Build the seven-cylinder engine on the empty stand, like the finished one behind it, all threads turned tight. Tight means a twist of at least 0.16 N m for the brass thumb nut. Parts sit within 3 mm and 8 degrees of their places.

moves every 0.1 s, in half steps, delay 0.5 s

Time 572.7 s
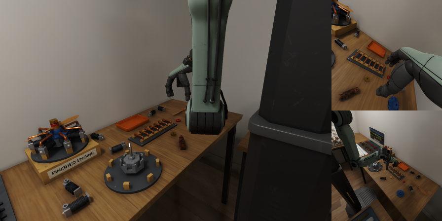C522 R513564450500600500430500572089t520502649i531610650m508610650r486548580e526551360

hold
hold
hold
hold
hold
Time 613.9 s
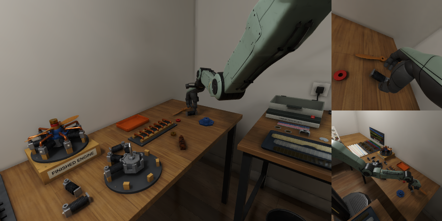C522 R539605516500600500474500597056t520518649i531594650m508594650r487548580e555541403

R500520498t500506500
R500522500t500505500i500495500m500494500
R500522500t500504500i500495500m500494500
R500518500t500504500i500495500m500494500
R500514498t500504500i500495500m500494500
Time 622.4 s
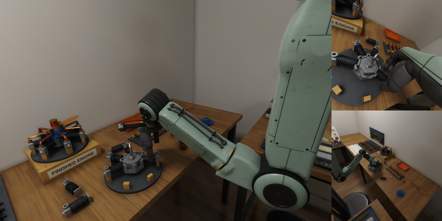C522 R479597390501600498473502596055t520519649i531593650m509593649r487548579e560576326

R399500472498412502500
R405500470498412504500
R411500468498412504500
R416500466498412504500
R420500461498414502500
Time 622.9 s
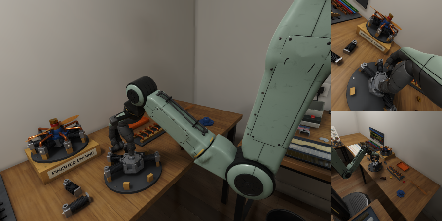C522 R455591385503600500422502562057t520518649i531594650m509594649r487548580e548575332

R428502461496416502500
R436502461496420502500
R446514464498428502500
R454530466498436502500
R465544472498450500500
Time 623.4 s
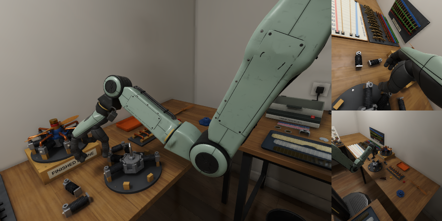C522 R430591376502600501402502482057t520518649i531594650m509594649r487548580e528569345

R477554483498468500500
R490550490498482502500
R498532496
R500514500
R500506500500500500500
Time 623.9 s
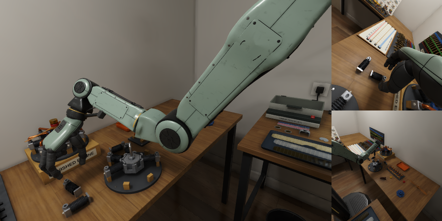C522 R415595366501600501436501423057t520518649i531594650m509594649r487548580e506557354

hold
hold
hold
hold
R500506500t500504500i500497500m500497500
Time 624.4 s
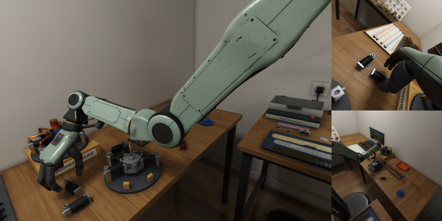C522 R413605365500600500445500416057t520518649i531594650m509594649r487548580e502554355

R500514500t500506500i500495500m500495500
R500520500
R500522502t500504500i500496500m500496500
R500522500t500504500i500496500m500496500
R500518500i500496500m500496500
R500514500t500504500i500496500m500496500
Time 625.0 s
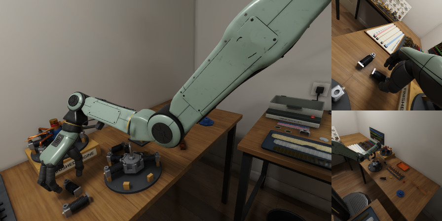C522 R412606365500600500446500416054t520520649i531593650m509592649r487548580e501553355

R500508500t500504500i500496500m500496500
Rt499504500i500496500m500496500
Rt499504500i500496500m500496500
R500500500t500504500i500496500m500496500
Rt500504500i500496500m500496500
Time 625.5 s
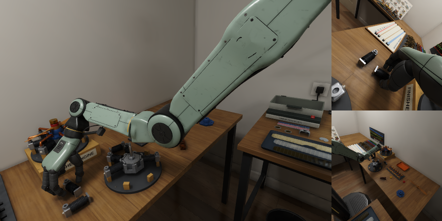C522 R412612365500600500446500416040t520526649i531586650m508585649r487548580e501553355

Rt500505500i500496500m500496500
Rt500499500i500496500m499500500
Rt500504499i500499500m500498500
Rt501514496i499495498m500494498r500501497
Rt502524493i499491497m500490496r500500496
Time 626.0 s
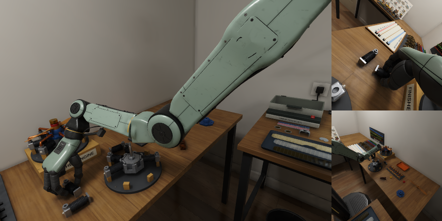C522 R412612365500600500446500416028t519532649i531580650m508579649r487548580e501553355

R500492500t503525492i499489496m499489495
R502478502t502525492i499488496m499488495r500500497
R502448510500506500500r500500497
R507422522500516500500i498489497r500500497
R516410543500532500500r500501497
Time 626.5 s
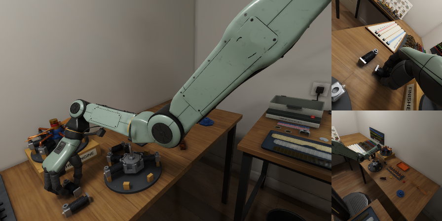C522 R412612365500600500446500416024t520534648i531577650m509577650r487549578e501553355

R525416565500548500500r500501497
R540442580500564500500
R556472588500574498500t503524492r500501497
R578490583498576498500
R595498574500576500500
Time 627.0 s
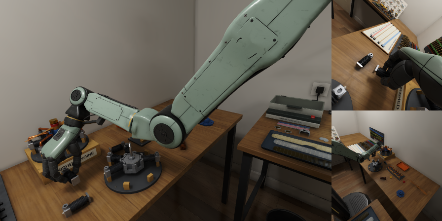C522 R413599368500600500438500421023t519535648i531577649m508577649r487548573e503554356

R615502561502574500500r500502498
R628502550502572500500
R636502540500568498500
R638504532500564498500
R611518521500550498500
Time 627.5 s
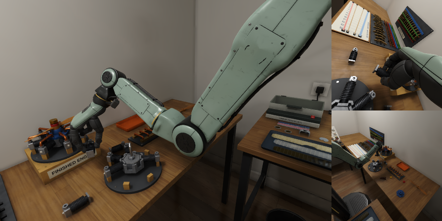C522 R429588390500600499403500474023t520536648i530577650m508577649r487550569e518562356

R577532513500532498500
R540534508502518496500
R514526503
R502516500
R500508500
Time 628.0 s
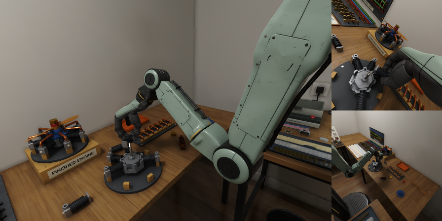C522 R464588402498600500407499537023t520536648i530577650m508577649r486552567e543573342

hold
hold
R502504500498498500500
R502510500496498500500
R502512500
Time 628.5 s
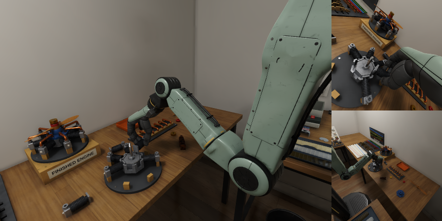C522 R471595403500600500412500548023t520536648i530577650m508577649r486552567e551575335

R502510500
R500514500
R500518500
R502522500
R500522500
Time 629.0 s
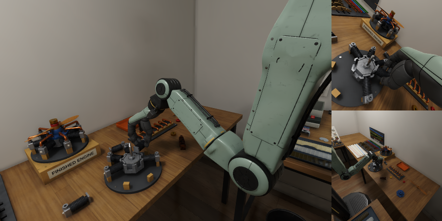C522 R472597403500600499412501547023t520536648i530577650m508577649r486552567e551575335

R500518500
R500516500
R500510500
R500504500
hold
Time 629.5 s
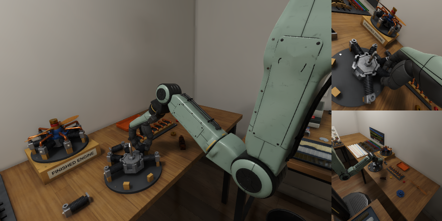C522 R472601403500600498412501547023t520536648i530577650m508577649r486552567e553575333

hold
Rt501512497i499494498m500494498
R500502500t500501500i500499500m500499500
Rt500499500i500501500m500501500
Ri500501500
Rt500500499i500501500m500501500
Ri500502500m500501500
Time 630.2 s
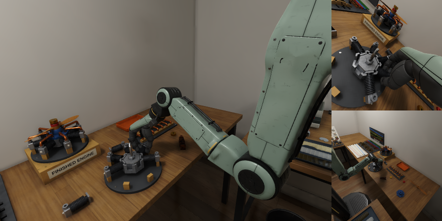C522 R472604403500600499412500547023t520535648i530577650m508577649r486552567e554575332

Rt500496500i500505500m500506500r500500501
Rt500494500i500507500m500507500r500498505
Ri500504500r500498506
R500498500t500498500m500501500r500499506
R500488500t500496500i500503500m500503500r500499506
R500476500t500493500i500506500m500506500r500499506
R498456496t500491500i500509500m500509500r500498505
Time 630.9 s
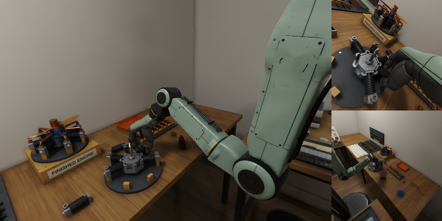C522 R472604403500600499412501547029t520532648i531581650m508580649r486552567e554575332

R492442490i500506500
R475450473502504500500
R460468452504508498500
R447484436506510496500
R439496427506510496500
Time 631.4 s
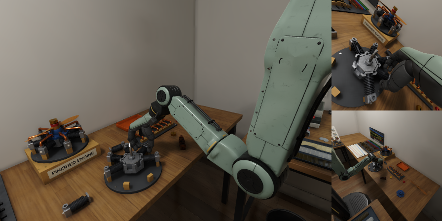C522 R472602403500600499412501547044t519524648i531588650m508588650r487549577e553575333

R435500423506510498500
R435500425506510498500
R437500425506510496500
R435502421504512496500
R430500417504512496500
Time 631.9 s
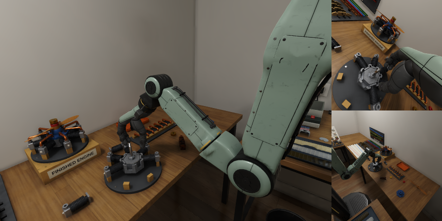C522 R464591393502600502414500552057t519518648i531594650m508595650r487548580e550575334

R426500413506512496500
R424502409506512496500
R430510417506512496500
R445526434504510496500
R464542458502506498500
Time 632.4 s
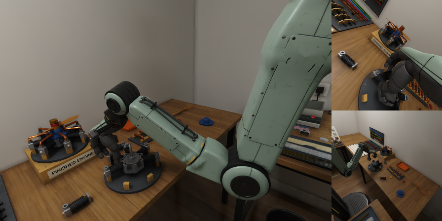C522 R446591372506600507421500561057t519518648i531594650m508595650r487548580e542574332

R483556481
R494554494
R500534500
R502516500
hold
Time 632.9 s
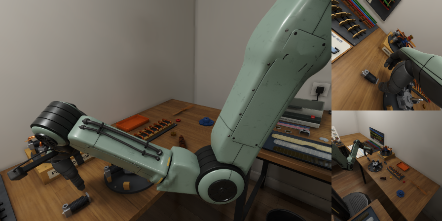C522 R427594350512598512428500570057t519518648i531594650m508595650r487548580e524570326

R500502500
hold
hold
R500506502t500502500i500499500m500499500
R500514502t500505500i500495500m500496500
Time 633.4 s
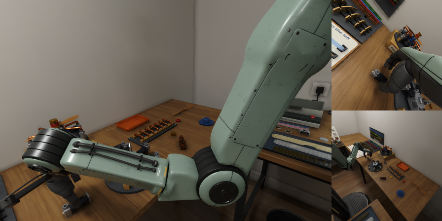C522 R425605347512598512429500570057t519518648i531594650m508595650r487548580e525570325

R500520502m500495500
R500522500t500504500i500495500m500495500
R500522500t500503500i500496500m500496500
R500520500i500496500m500496500
R502514500t500503500i500496500m500496500
R502510500t500503500i500496500m500496500
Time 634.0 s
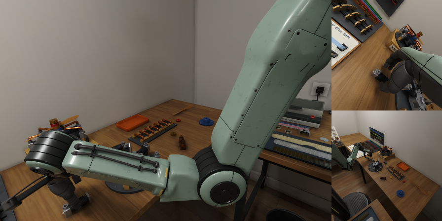C522 R425606347512598512429500570054t520520648i531592650m508593650r487548580e526570325

Ri500496500m500496500
Rt500503500i500496500m500496500
Rt500503500i500496500m500496500
Rt500503500i500496500m500496500
Rt500503500i500496500m500496500
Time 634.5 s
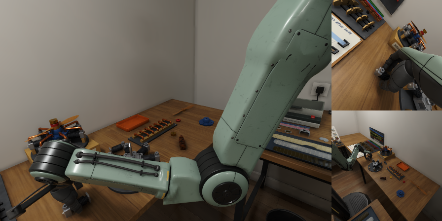C522 R425612347512598512429500570041t520525648i531585650m508586649r487548580e527571325

Rt500503500i500496500m500496500
Rt500503500i500496500m500496500
Rt500499500i500501500m500496500
R500498500t499500500i500499500m499500500
R500492500t500510498i499495498m500497498r500501499
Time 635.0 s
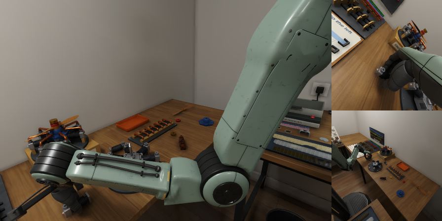C522 R425612347512598512429500570031t520529648i531579650m508580650r487548580e527571325

R500478502t501520495i499490497m500493497r500500496
R510450506500494500500t503526492i498488496m500489495
R523426513500488500500t503524493r500500496
R545424526500476500500t503524493i498488496r500500497
R564434537500464500500m499489496r500500497
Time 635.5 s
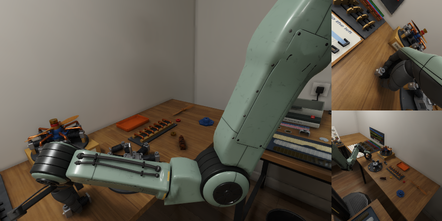C522 R425612347512598512429500570027t520529649i531576650m508575650r487548580e527571325

R578458545500456498500r500501497
R586480548500452498500r500501497
R588492550500452500500
R582498548500456500500r500501497
R576500543500460498500
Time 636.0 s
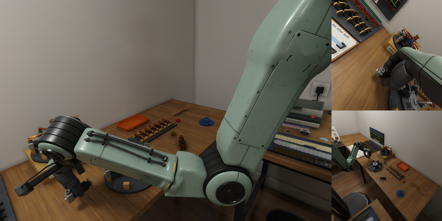C522 R430598350510599514422500562023t519533648i530575649m509575649r487548574e531572327

R558506534502468498500
R537512522502478500500r500502498
R519514511500488498500
R508514504
R502510502
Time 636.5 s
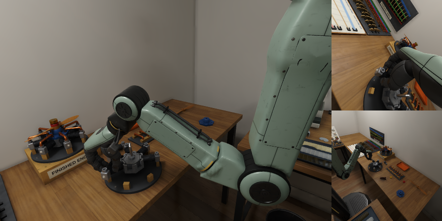C522 R452592363503599517403499523022t519533648i530575649m509575649r487549570e553575328

R500506500
hold
hold
R498504500498502500500
R498508502498506500500
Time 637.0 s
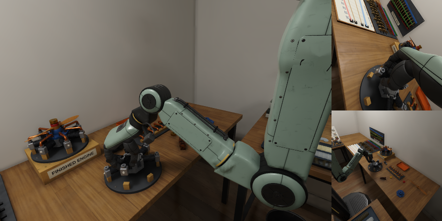C522 R462594369501599517400500505022t519533648i530575649m509575649r486552567e560576326

R498510502498504502500
R500512500
R500514500500500500500
R500518498
R500522498
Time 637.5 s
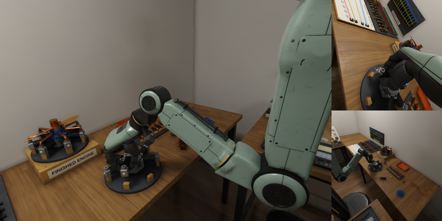C522 R462596369501599517400500505022t519533648i530575649m509575649r486552567e560576326

R500522500
R500518500
R500516500
R500510500
R500504500
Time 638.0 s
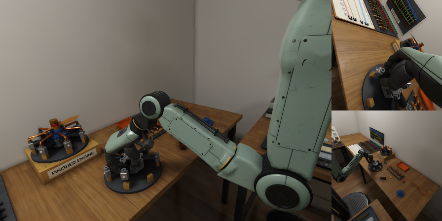C522 R461599369501599516400500507022t520533648i530575649m509574649r486552567e561576325

hold
hold
Rt502512497i499494498m499494498
R500502500t499500500i500499500m500499500
Rt500499500i500501500m500501500
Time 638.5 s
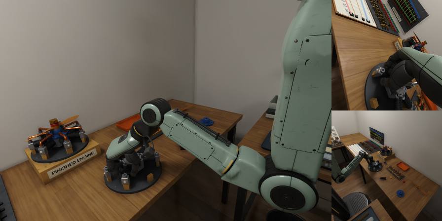C522 R461604369501599516400500507022t520533648i530575649m509574649r486552567e563575324

hold
Rt501500500i500501500m500501500
Ri500501500m500501500
Rt500496500i500506500m500506500r500500501
Rt500494500i500509500m500510500r500498505
Ri500507500r500499506
R500498500t500499500m500504500r500499506
R500490500t500502500r500499506e500490500
R500474500m500499500r500498505e500476500
R500460500r500498504e500464500
R500452500r500499503e498460502
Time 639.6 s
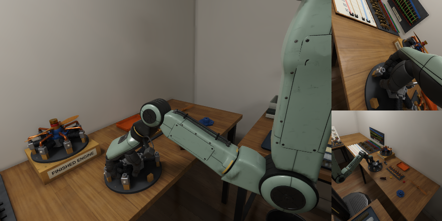C522 R461604369501599516400500507038t519526648i530583650m508584649r487551570e563575324

R500450500e496460502
R500456500e498460502
R500460500e500460500
R500462500e500460500
R500464500e500460500
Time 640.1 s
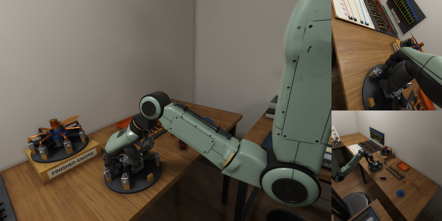C522 R462597369501599516400500507039t520527648i530585650m508585649r487548578e563571324

R500470500e502460498
R500482500e504468498
hold
hold
hold
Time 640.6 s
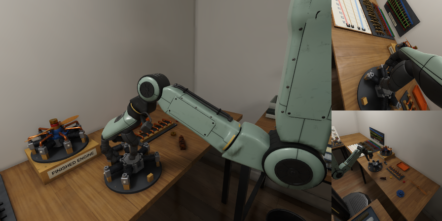C522 R461585369501599516400500507039t520527648i530585650m508585649r487548580e562560324

hold
hold
R498488506498502500500t500496500i500504500m500505500
R497478514496506500500t500492500i500508500m500508500
R487472533492514500500t500491500i500508500m500508500
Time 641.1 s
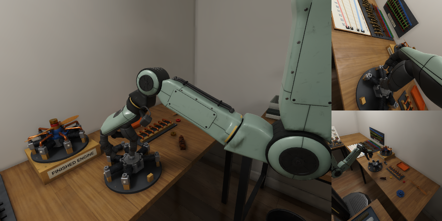C522 R461582369501599516400500507039t520527648i530585650m508585649r487548580e563553324

R478472555486524503500m500505500
R468480583480534505500
R460494604476544507500
R459510614474550509500
R459526618475550513500
R459546614477550517500
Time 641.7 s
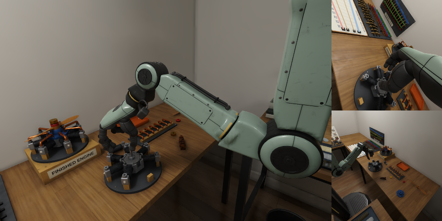C522 R460578372501599512401500513052t520521648i530592650m508592650r487548580e559554326

R463564610479548517500
R468580595483542517500
R473586577489536517500
R482580551495526512500
R491566526498516508500
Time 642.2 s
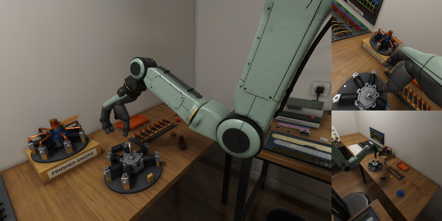C522 R449579399494599489414501552057t519518648i530594650m508594650r487548580e542551341

R496542510
R498520502
R500508498
hold
R500502498
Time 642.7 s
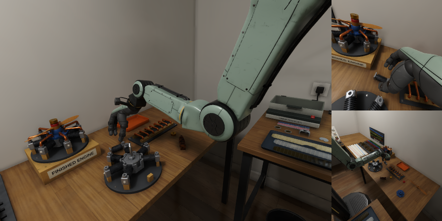C522 R440599422475594478438502578057t519518648i530594650m508594650r487548580e536548351

hold
hold
hold
R500506500t500504500i500497500m500497500
R498514500t500506500i500495500m500495500
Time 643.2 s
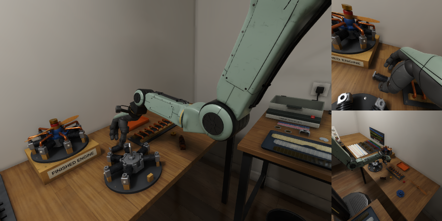C522 R440605424472594479440500580057t519518648i530594650m508594650r487548580e536548351

R498520500
R500524498t500504500i500496500m500495500
R502522500t500503500i500496500m500495500
R502520500t500503500i500496500m500495500
R500514500t500503500i500496500m500495500
R500510500t500503500i500496500m500495500
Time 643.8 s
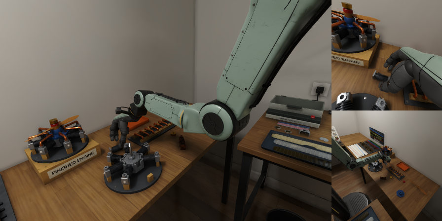C522 R440606424472594479440500580051t520521648i530591650m508592650r487548580e535548351

Rt500504500i500496500m500495500
Rt500504500i500496500m500495500
Rt500504500i500496500m500495500
Rt500504500i500496500m500495500
Rt500504500i500496500m500495500
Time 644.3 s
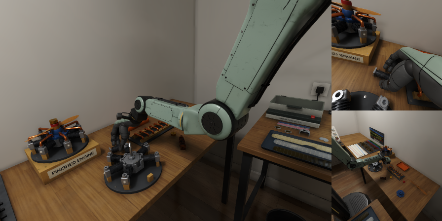C522 R440612424472594479440500580039t520526648i530585650m508584650r487548580e535548352

Rt499499500i500496500m500501500
Ri500496500
Ri500496500
R500500498t500506499i500499499m500497499
R500492498t501516497i499496499m499493498r500500497
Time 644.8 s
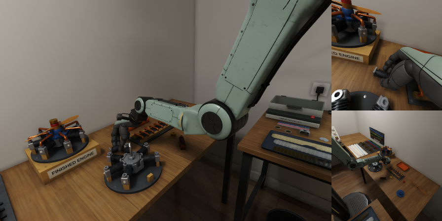C522 R440612424472594479440500580028t520531649i530578650m508577650r487548580e535548352

R500480498500502500500t502525494i499491497m499489496r500500496
R506452492500506500500t503526492i498488496m499488495
R513428483500512500500i498486496m499486495r500500496
R523420469500524500500t502525492
R534426454500534498500r500500497
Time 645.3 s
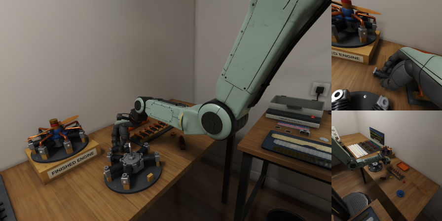C522 R440612424472594479440500580026t519530649i531574650m508577650r487548580e535548352

R538430448500538498500r500501497
R542432442500544500500
R547434438498548500500r500501497
R551436434498550500500
R553442428500556498500r500501497
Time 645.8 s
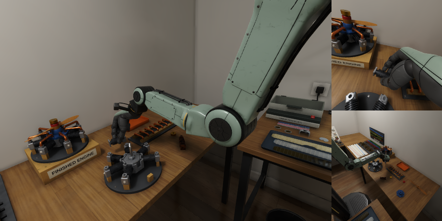C522 R442598420470594483449500586022t520534649i530574650m507575650r487548574e540550345

R557450421500560498500
R559462419498562498500
R558496417498562498500r500502499
R557526419498562498500
R551556430498554498500
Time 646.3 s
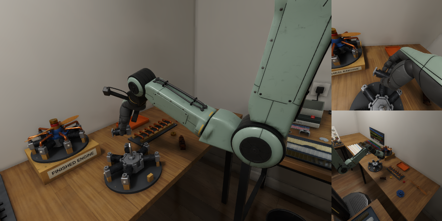C522 R455579404465594497490500600022t520533649i530574650m507575650r487550570e551553332

R540580444498542498500
R525584465498528498500
R513576483498514498500
R506552496
R502526500
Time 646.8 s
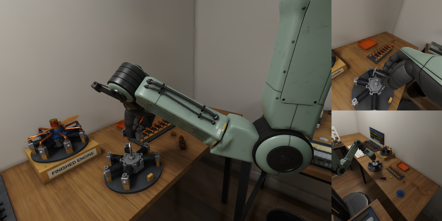C522 R471574383469594517547500588022t520533649i530574650m507575650r487552567e556554327

R500510500
R500504498
hold
R500500500
hold
